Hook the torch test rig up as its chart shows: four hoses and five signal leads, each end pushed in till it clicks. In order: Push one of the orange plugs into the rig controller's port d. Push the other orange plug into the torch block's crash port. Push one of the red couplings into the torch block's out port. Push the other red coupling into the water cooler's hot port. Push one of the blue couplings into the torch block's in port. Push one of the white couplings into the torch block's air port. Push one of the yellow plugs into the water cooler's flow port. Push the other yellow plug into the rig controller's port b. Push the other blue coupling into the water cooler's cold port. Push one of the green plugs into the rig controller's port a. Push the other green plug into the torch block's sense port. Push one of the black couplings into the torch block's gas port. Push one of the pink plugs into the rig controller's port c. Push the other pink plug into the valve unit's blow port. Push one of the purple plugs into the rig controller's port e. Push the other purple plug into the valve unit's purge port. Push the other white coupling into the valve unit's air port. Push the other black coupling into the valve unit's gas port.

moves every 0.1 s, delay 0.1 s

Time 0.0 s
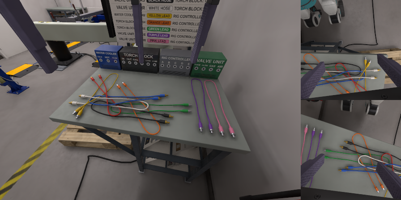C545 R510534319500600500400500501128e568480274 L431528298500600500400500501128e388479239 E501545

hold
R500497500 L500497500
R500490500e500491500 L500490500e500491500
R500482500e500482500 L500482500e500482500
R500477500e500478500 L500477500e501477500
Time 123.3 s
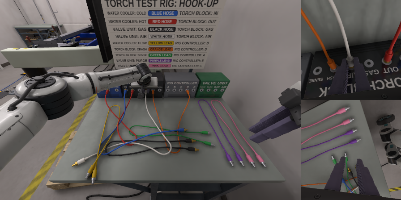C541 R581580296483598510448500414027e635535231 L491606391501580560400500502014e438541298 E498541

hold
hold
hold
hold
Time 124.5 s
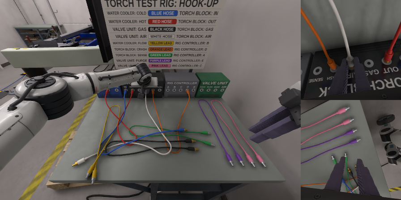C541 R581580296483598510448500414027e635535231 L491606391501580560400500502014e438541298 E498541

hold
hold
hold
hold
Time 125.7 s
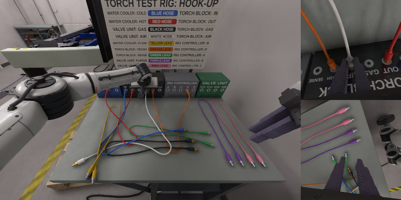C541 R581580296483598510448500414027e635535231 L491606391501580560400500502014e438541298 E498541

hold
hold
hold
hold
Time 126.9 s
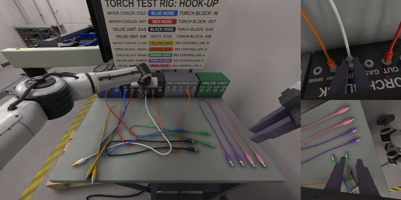C541 R581580296483598510448500414027e635535231 L491606391501580560400500502014e438541298 E498541

hold
hold
hold
hold
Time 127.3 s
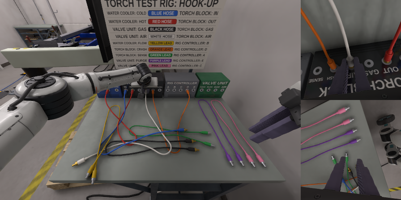C541 R581580296483598510448500414027e635535231 L491606391501580560400500502014e438541298 E498541

hold
hold
hold
hold
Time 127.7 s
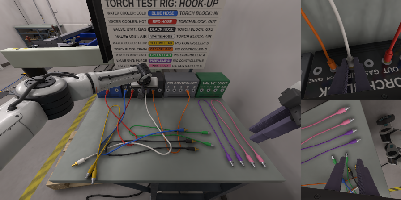C541 R581580296483598510448500414027e635535231 L491606391501580560400500502014e438541298 E498541

hold
hold
hold
hold
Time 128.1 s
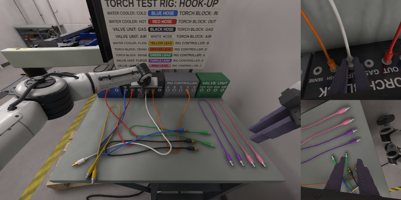C541 R581580296483598510448500414027e635535231 L491606391501580560400500502014e438541298 E498541

hold
hold
hold
hold
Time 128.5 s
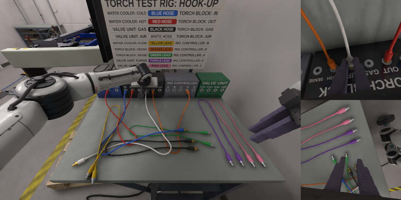C541 R581580296483598510448500414027e635535231 L491606391501580560400500502014e438541298 E498541

hold
hold
hold
hold
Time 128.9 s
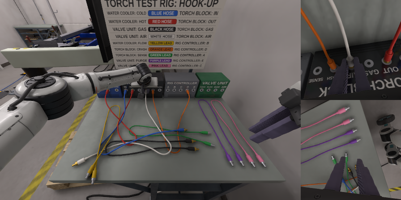C541 R581580296483598510448500414027e635535231 L491606391501580560400500502014e438541298 E498541

hold
hold
hold
hold
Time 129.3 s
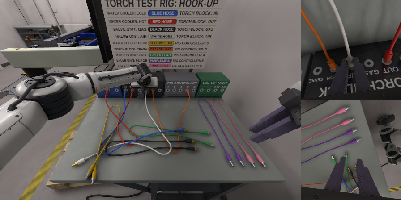C541 R581580296483598510448500414027e635535231 L491606391501580560400500502014e438541298 E498541

hold
hold
hold
hold
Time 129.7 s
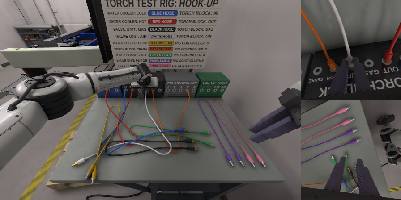C541 R581580296483598510448500414027e635535231 L491606391501580560400500502014e438541298 E498541

hold
hold
hold
hold
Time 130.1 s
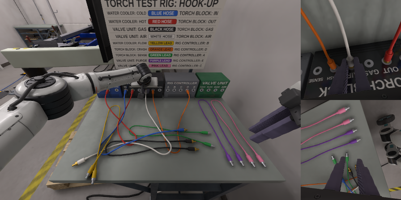C541 R581580296483598510448500414027e635535231 L491606391501580560400500502014e438541298 E498541

hold
hold
hold
hold
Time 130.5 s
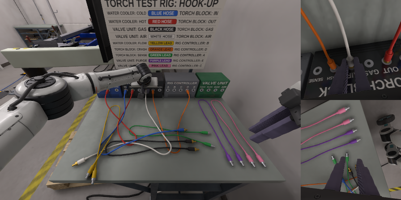C541 R581580296483598510448500414027e635535231 L491606391501580560400500502014e438541298 E498541

hold
hold
hold
hold
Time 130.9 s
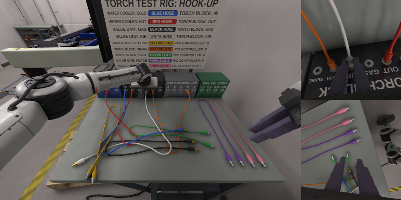C541 R581580296483598510448500414027e635535231 L491606391501580560400500502014e438541298 E498541

hold
hold
hold
hold
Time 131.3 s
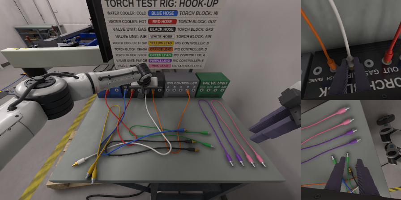C541 R581580296483598510448500414027e635535231 L491606391501580560400500502014e438541298 E498541

hold
hold
hold
hold
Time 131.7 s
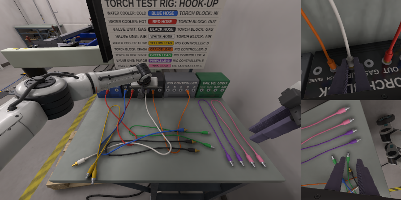C541 R581580296483598510448500414027e635535231 L491606391501580560400500502014e438541298 E498541

hold
L500501499499500500513
hold
hold
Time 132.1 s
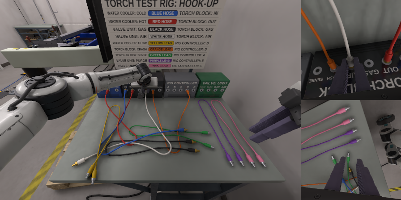C541 R581580296483598510448500414027e635535231 L491606391501580560400500502014e439541298 E498541

L500501499500500500500
hold
hold
L500492495
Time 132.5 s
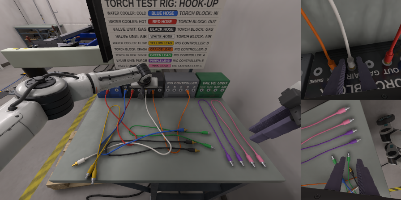C541 R581580296483598510448500414027e635535231 L491606391501580560400500502027e438541298 E498541

L500480486
L496475475499508500500
L489479464497523500500e441484492
L483488459496535501500e431489485
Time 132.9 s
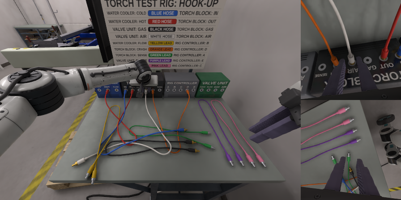C541 R581580296483598510448500414027e635535231 L490598383506581559401500511027e423535296 E498541

L480495458495541502500e436497480
L481500459495544502500
L482501460495545503500
L481502460496546503500
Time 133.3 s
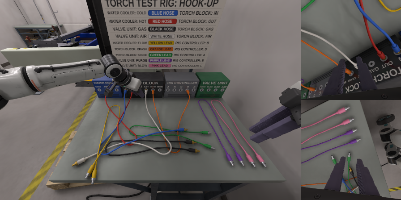C541 R581579296483598510448500414027e635535231 L483596367532584544419500559027e404534290 E498541

L480501460497547504500
L479502459498547505500
L480501457498547505500e496501498
L480501457499547505500
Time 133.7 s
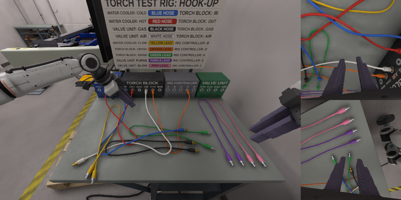C541 R581579296483598510448500414027e635535231 L473596348546588508484499599027e394539284 E498541

L480501458500548505500
L480502458500548505500
L480502458501547505500e502496502
L479502456503547504500e497495499
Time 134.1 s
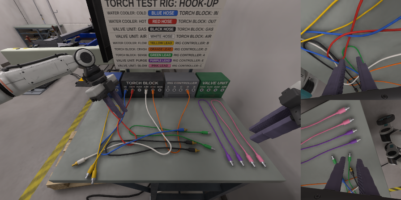C541 R581579296483598510448500414027e635535231 L465597332537591482544500590027e394539285 E498541

L477504453503547504500e493496495
L476507451503546503500
L474511448504545502500
L473514445504542502500
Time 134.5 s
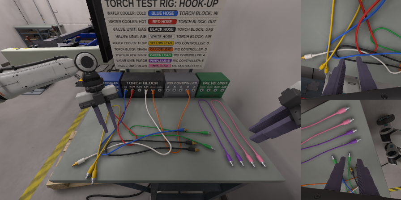C541 R581580296483598510448500414027e635535231 L454599309511594469595500533027e388539280 E498541

L473516445503539501500
L476516450502533500500e478505478
L481513461502525500500e482502481
L488509474501517500500e489500488
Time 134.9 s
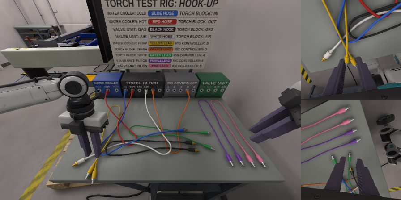C541 R581580296483598510448500414027e635535231 L444605289495596472599500484027e381541273 E498541

L495504488500508500500
L499501497
L500500500
hold
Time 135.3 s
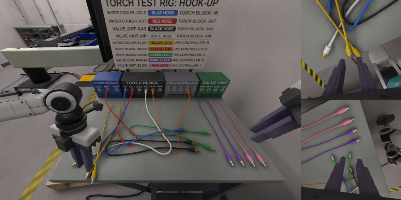C541 R581579296483598510448500414027e635535231 L441607282491596475595501468027e378540270 E498541

hold
hold
hold
hold
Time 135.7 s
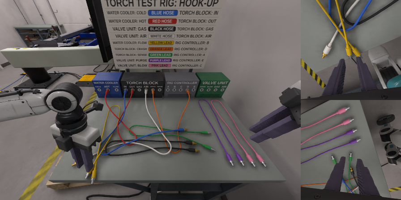C541 R581579296483598510448500414027e635535231 L441607282491596475595500469027e378540270 E498541

hold
hold
hold
hold
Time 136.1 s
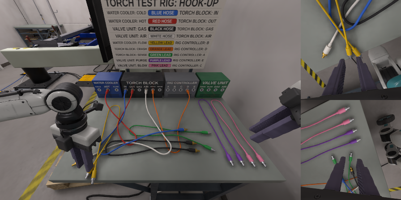C541 R581579296483598510448500414027e635535231 L441607282491596475595500469027e378540270 E498541

hold
hold
hold
hold
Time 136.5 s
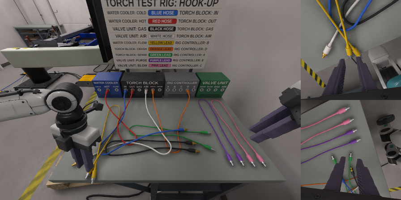C541 R581579296483598510448500414027e635535231 L441607282491596475595500469027e378540270 E498541

hold
hold
hold
hold
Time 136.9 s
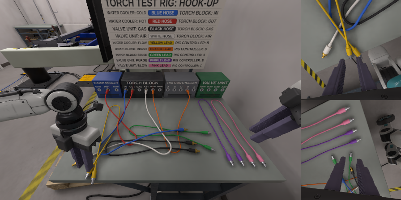C541 R581579296483598510448500414027e635535231 L441607282491596475595500469027e378540270 E498541

hold
hold
hold
hold
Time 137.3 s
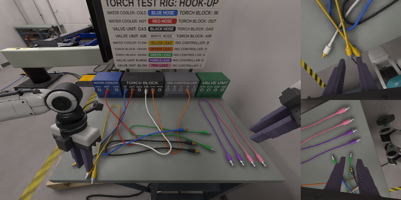C541 R581579296483598510448500414027e635535231 L441607282491596475595500469027e378540270 E498541

hold
hold
hold
hold
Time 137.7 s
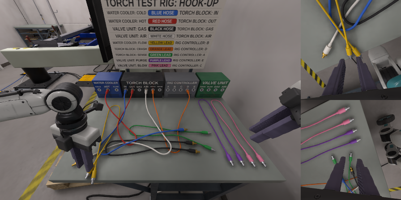C541 R581579296483598510448500414027e635535231 L441607282491596475595500469027e378540270 E498541

hold
hold
hold
hold
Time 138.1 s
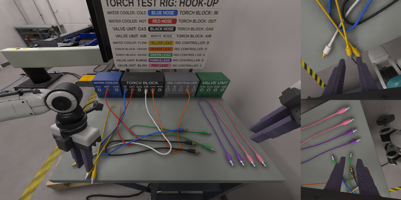C541 R581579296483598510448500414027e635535231 L441607282491596475595500469027e378540270 E498541

hold
hold
hold
hold
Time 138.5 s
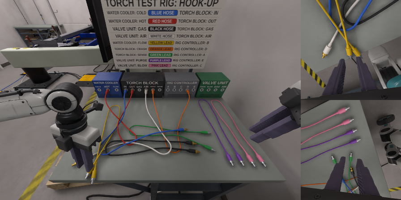C541 R581579296483598510448500414027e635535231 L441607282491596475595500469027e378540270 E498541

hold
hold
hold
hold
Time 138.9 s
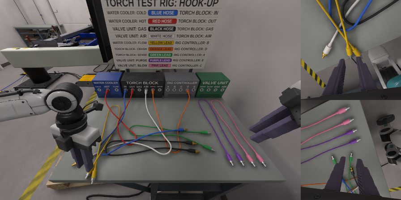C541 R581579296483598510448500414027e635535231 L441607282491596475595500469027e378540270 E498541

hold
hold
hold
hold
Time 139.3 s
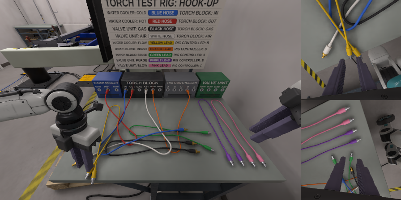C541 R581579296483598510448500414027e635535231 L441607282491596475595500469027e378540270 E498541

hold
hold
hold
hold
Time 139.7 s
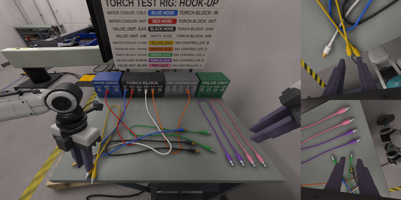C541 R581579296483598510448500414027e635535231 L441607282491596475595500469027e378540270 E498541

hold
hold
hold
hold
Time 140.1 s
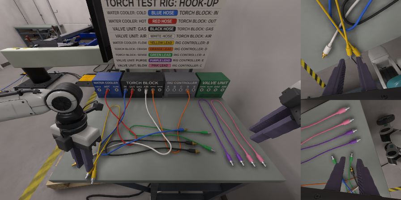C541 R581579296483598510448500414027e635535231 L441607282491596475595500469027e378540270 E498541

hold
hold
hold
hold
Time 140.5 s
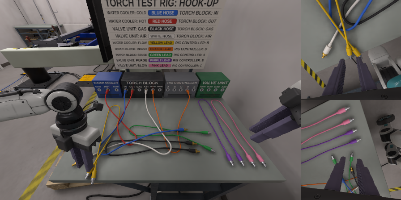C541 R581579296483598510448500414027e635535231 L441607282491596475595500469027e378540270 E498541

hold
hold
hold
hold
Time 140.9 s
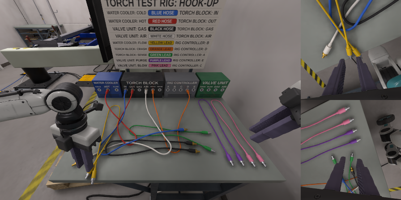C541 R581579296483598510448500414027e635535231 L441607282491596475595500469027e378540270 E498541

hold
hold
hold
hold
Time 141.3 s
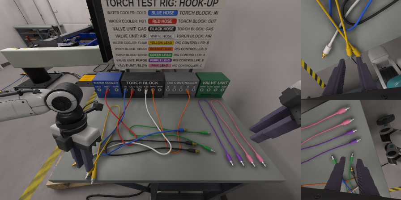C541 R581579296483598510448500414027e635535231 L441607282491596475595500469027e378540270 E498541

hold
hold
hold
L495504488499499500487
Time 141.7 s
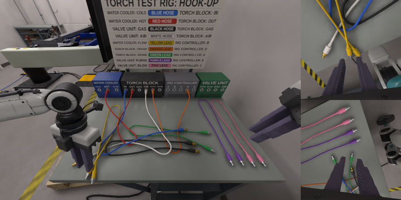C541 R581579296483598510448500414027e635535231 L441607282491596475595500469027e378540270 E498541

L491510477498498500500
L492521480
L496530490499499500500
L498527497
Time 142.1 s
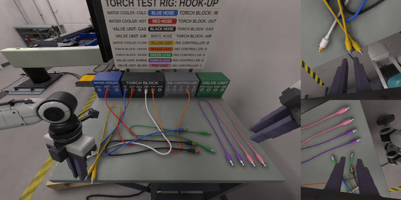C541 R581579296483598510448500414027e635535231 L438612276492596473596500470014e375543266 E498541

L500517500
L500508500
hold
L500500500
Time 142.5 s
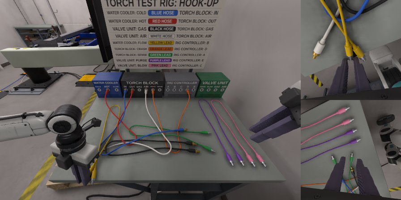C541 R581579296483598510448500414027e635535231 L438620275492596472596500471014e375546265 E498541

L500500500500500500486
hold
hold
hold
